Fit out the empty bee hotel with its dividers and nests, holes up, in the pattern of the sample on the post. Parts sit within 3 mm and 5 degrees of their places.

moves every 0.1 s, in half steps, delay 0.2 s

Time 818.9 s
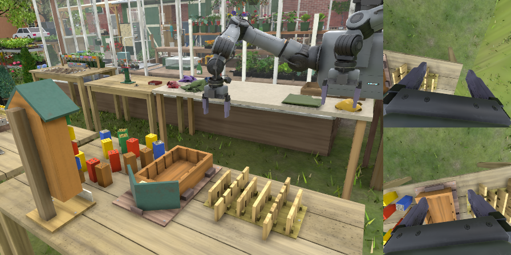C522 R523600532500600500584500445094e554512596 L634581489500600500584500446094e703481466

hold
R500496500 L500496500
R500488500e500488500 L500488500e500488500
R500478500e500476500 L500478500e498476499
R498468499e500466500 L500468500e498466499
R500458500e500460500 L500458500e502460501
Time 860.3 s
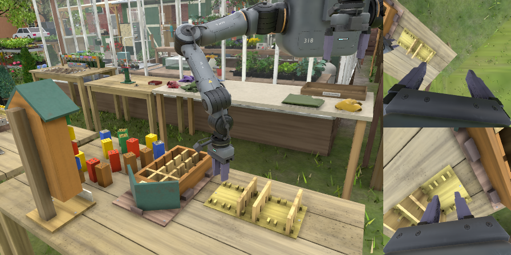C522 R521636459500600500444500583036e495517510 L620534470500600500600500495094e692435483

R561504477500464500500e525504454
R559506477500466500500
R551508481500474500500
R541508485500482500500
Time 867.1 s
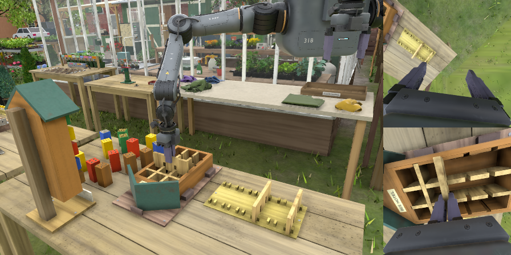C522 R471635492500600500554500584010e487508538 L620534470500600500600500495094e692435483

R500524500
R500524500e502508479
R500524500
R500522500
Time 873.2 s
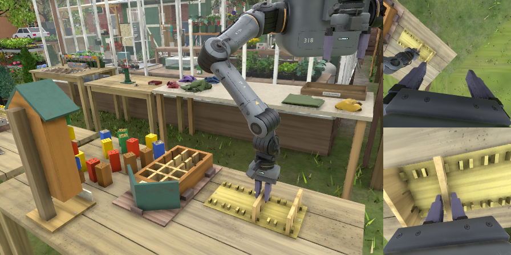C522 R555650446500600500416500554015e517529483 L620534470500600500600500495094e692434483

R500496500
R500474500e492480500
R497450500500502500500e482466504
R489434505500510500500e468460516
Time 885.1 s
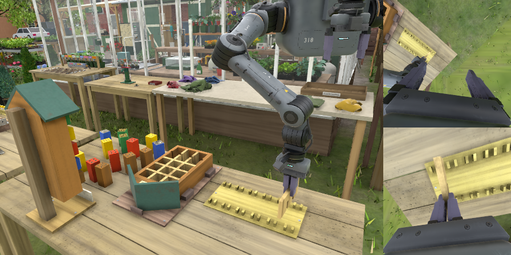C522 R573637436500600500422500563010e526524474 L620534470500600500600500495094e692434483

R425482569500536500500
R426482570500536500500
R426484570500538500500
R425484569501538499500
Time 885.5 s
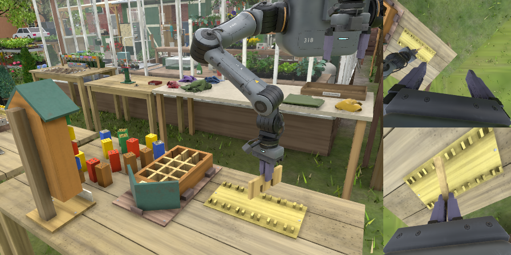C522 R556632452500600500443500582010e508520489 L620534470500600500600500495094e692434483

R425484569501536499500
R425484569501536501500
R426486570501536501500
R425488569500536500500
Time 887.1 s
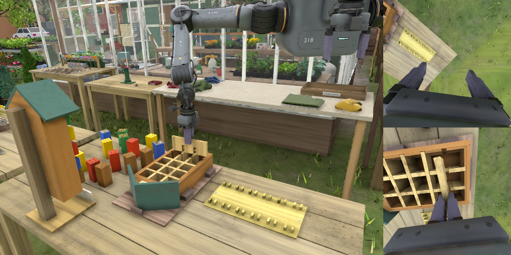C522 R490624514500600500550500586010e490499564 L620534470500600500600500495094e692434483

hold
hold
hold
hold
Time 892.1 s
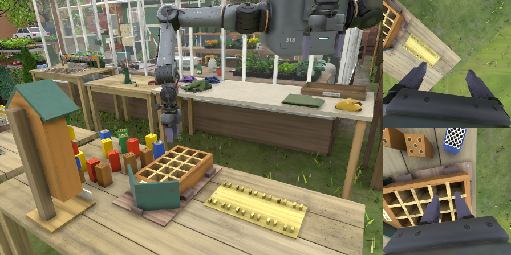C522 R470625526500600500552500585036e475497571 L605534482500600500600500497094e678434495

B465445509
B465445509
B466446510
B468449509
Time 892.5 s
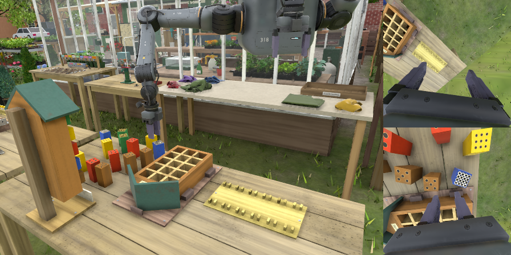C522 R447625538500600500550500587036e451497583 L583534497500600500600500500094e656434512

B470453508
B472457507
B476463507
B481471505
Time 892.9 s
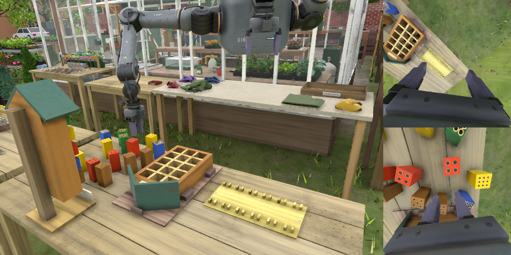C522 R426625548500600500548500588036e428497593 L563534511500600500600500503094e635434528

B487479504
B492486502
hold
hold
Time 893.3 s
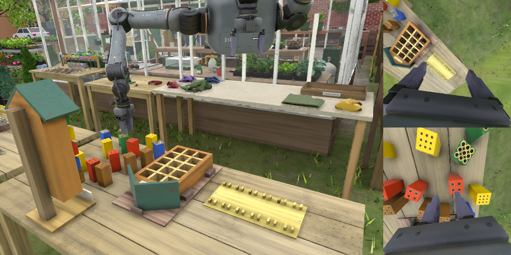C522 R414625553500600500546500589036e414497599 L551534519500600500600500505094e622434538

hold
hold
hold
hold
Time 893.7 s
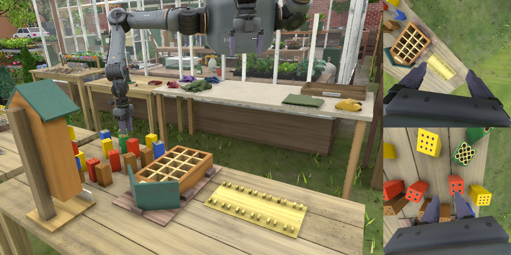C522 R413625553500600500546500589036e412497600 L551534519500600500600500505094e620434538

R492500516500514500532
R485500530500528500500
R481502538500534500500
R481506538500536500500
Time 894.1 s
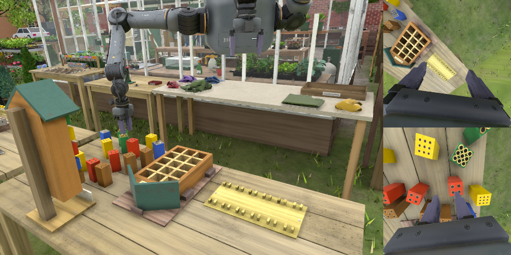C522 R412625555500600500553500585036e413497601 L551534519500600500600500505094e620434538

R481510538500536500500
R481510538500534500500
R481510538500534500500e505502519
R481512538500536500500e506504523
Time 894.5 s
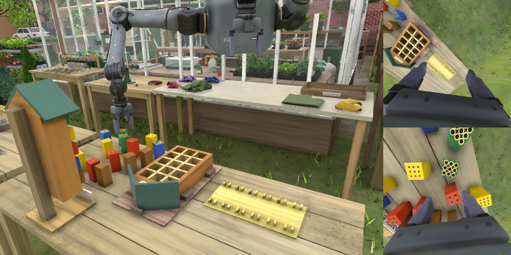C522 R408627564500600500574500567068e414495605 L551534519500600500600500505094e620434538

R482514535500536500500
R482514535500534500500
R484516531500526500500
R487518526500518500500
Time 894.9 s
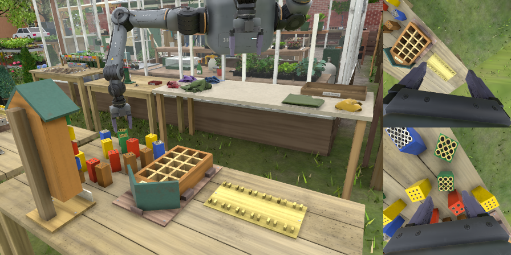C522 R404629572500600500590500545068e415496610 L551534519500600500600500505094e620434539

R493512513
R498504504500502500500
hold
hold
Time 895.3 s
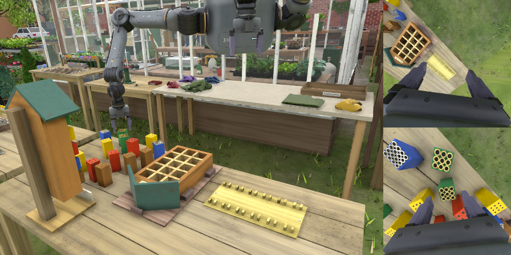C522 R401632577500600500594500534068e415496610 L551534519500600500600500505094e620434539

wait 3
R502498499
hold
R500500500
hold
hold
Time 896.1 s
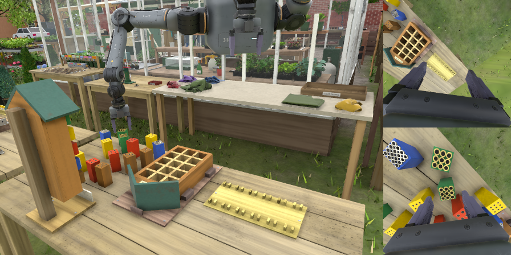C522 R402632576500600500594500534068e415496610 L551534519500600500600500505094e620434538

R500526500
R500552500500502500500e484520441
R502556499e483520424
R500546500e488520433
R501526502e496514462
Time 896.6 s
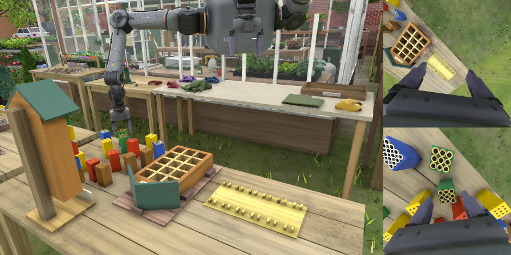C522 R402638576500600500594500533068e413499604 L551534519500600500600500505094e620434538

hold
R497500500
hold
R500500500500500500460
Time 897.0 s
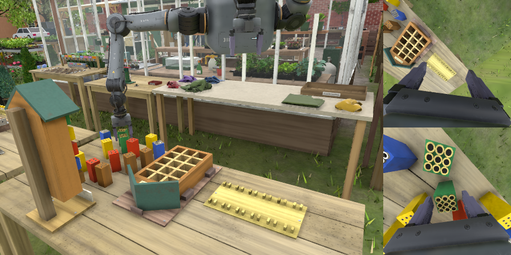C522 R402644577500600500594500533068e412502595 L551534519500600500600500504094e620434538

R500498500500500500460
R500498500500500500460
R500500500
hold
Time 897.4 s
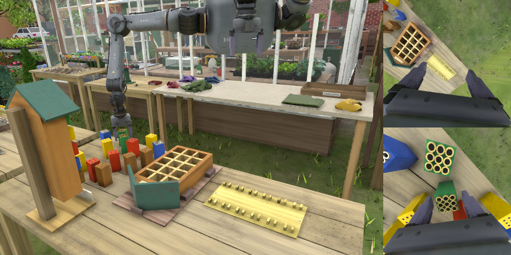C522 R402644576500600500594500533068e412502595 L551534519500600500600500505094e620434538

hold
hold
R500500500500500500460
R500500500500500500490
R500500500500500500490
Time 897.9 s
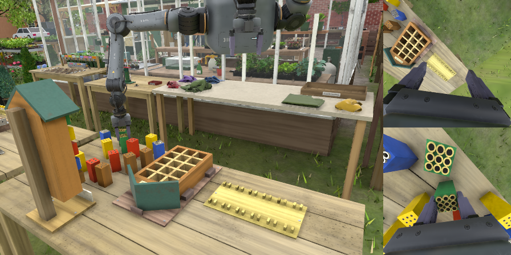C522 R402644576500600500594500533044e412502595 L551534519500600500600500505094e620434538

R500496500500500500490
R500476500
R500452500e507466538
R500426503e512448554
R502408499e519442566
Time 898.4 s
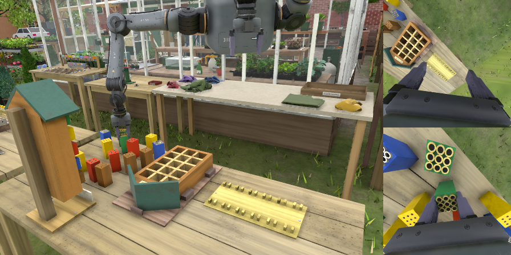C522 R402642576500600500594500533043e412500597 L551534519500600500600500505094e620434538

R507402489500494500500e523446561
R515408473500490500500e522452547
R530426451500488500500
R543446432502486499500
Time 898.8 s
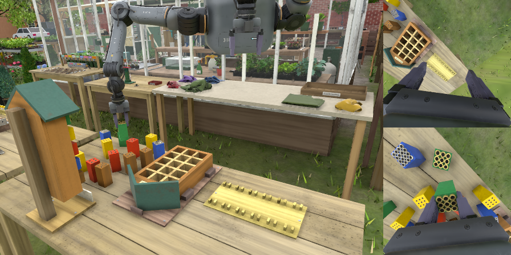C522 R403623576500600500594500535043e416488610 L551534519500600500600500504094e620434538

R552464418502486499500
R554476414500486500500
R554484414499486498500
R554490414499486498500
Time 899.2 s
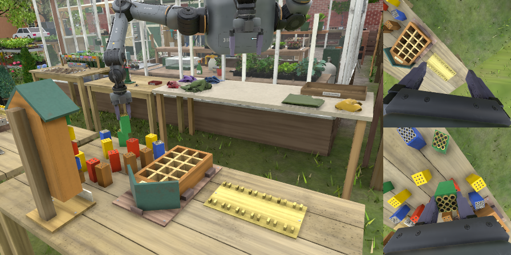C522 R411610562500600500590500544043e416484610 L551534519500600500600500505094e620434538

R556494413500486500500
R557496411500486500500
R555500411500484500500
R555502411500484500500
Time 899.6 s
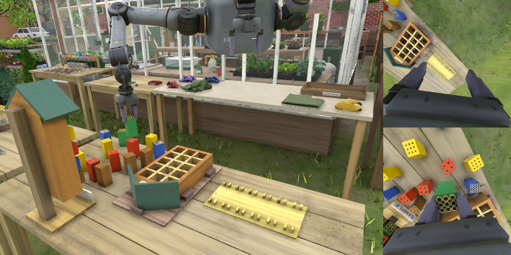C522 R423607542500600500584500554043e413491598 L551534519500600500600500505094e620434539

R556504413500486500500
R554506414500486500500
R554508414500486500500
R554510414500486500500
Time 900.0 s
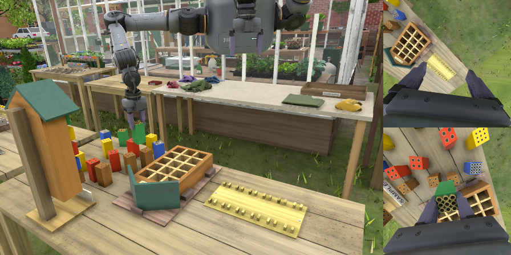C522 R436608523500600500578500563043e411501581 L551534519500600500600500505094e620434539

R556510413498486501500e526534408
R556510413498486501500e532526408
R555512411500486500500
R553516415500486500500
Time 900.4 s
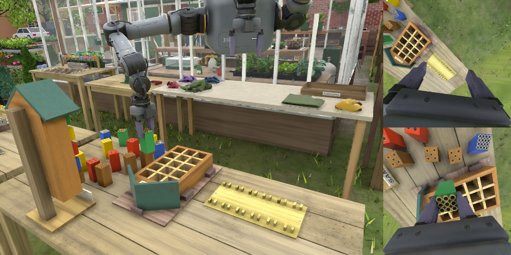C522 R448610503500600500570500571043e415511561 L551534519500600500600500504094e620434538

R554516414500486500500
R554516414500486500500
R554518417497486500500
R547520424498488501500
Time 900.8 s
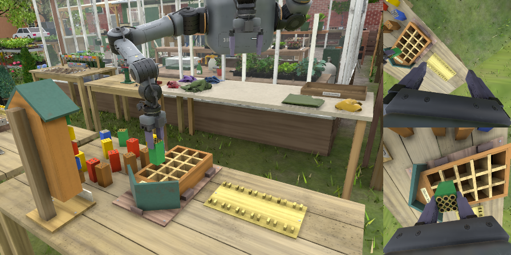C522 R460613484500600501562499579043e426517541 L551534519500600500600500504094e620434538

R533524446500492500500
R519524469
R505516491
R502504499498500501500
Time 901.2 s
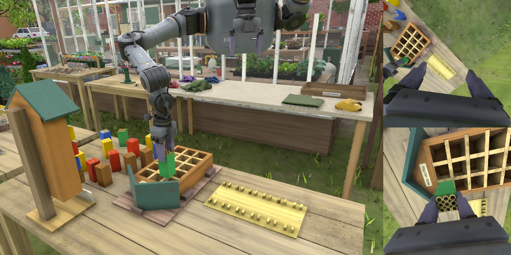C522 R471618467500600501555499584043e439522527 L551534519500600500600500505094e620434539

R500500500
hold
hold
hold
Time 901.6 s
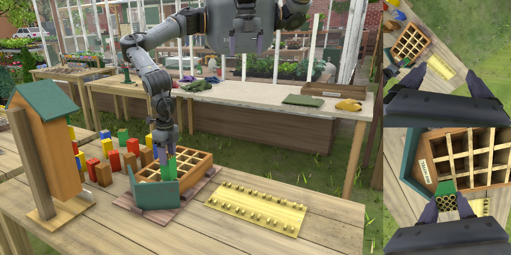C522 R471620466500600500554500584043e440523526 L551534519500600500600500504094e620434538

R500508500
R500518500500500497500
R500520500e503502498
R499518498
R500518497
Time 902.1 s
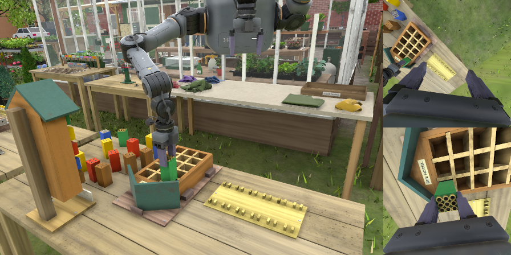C522 R471622466501600500554500584043e441524526 L551534519500600500600500505094e620434538

R501522502
R500522500
R500522500
R500524500
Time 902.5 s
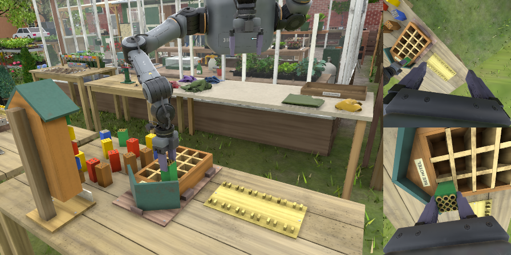C522 R471627466501600500554499584043e442525525 L551534519500600500600500505094e620434539

R500524500
R500524500
R500524500
R500524500
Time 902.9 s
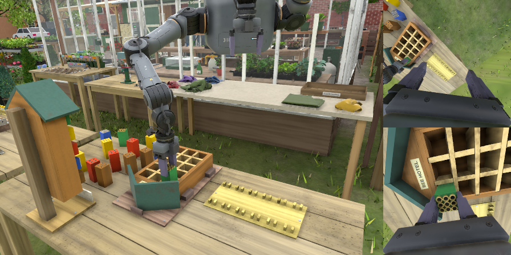C522 R471632466501600500554499584043e444528525 L551534519500600500600500505094e620434539

R500524500
R500522500
R500518500
R500510500
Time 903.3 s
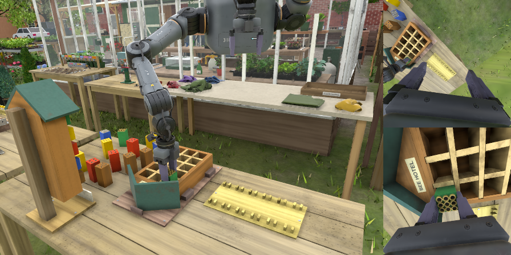C522 R471637466501600500554499584043e446531524 L551534519500600500600500505094e620434539

hold
hold
R500502500500500500510
R500502500500500500505
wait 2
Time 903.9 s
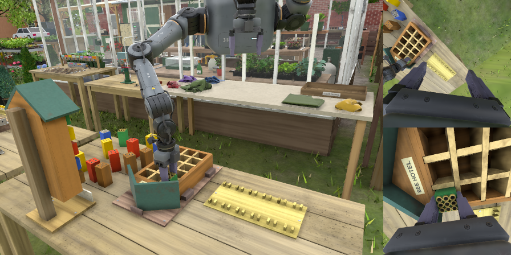C522 R471640466501600500554500584043e447532524 L551534519500600500600500505094e620434538

hold
hold
R500478500
R500442500
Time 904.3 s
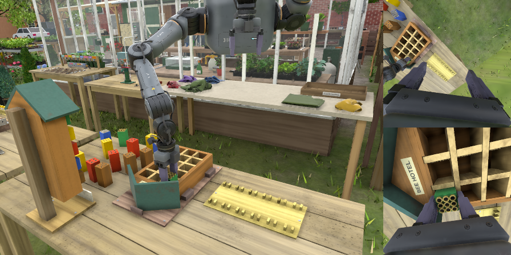C522 R471640466501600500554500584048e447532524 L551534519500600500600500504094e620434538

R494432518
R482456555
R473482585e433476561
R470496598e435478566
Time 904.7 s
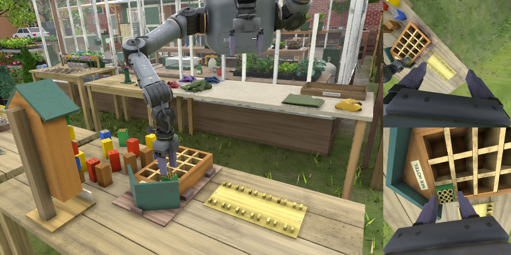C522 R470629469501600499554500584048e442528526 L551534518500600500600500505094e620434538

R471500599
R469502603500502500500
R468502602500502500500
R468502602
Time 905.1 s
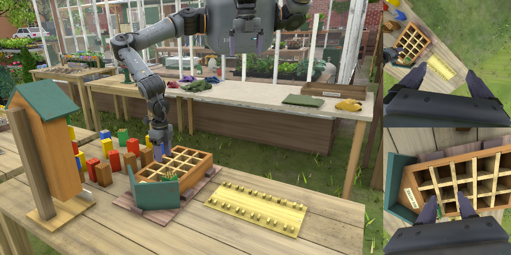C522 R464628491500600500555500584048e427523541 L551534519500600500600500505094e620434539

R471502602
R471504602
R470504600
R470504600500502500500
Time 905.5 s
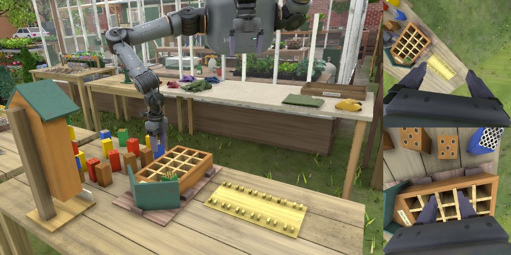C522 R457628514500600499555500583048e417518558 L551534519500600500600500505094e620434539

R468504602
R468504602
R470506600
R470506600
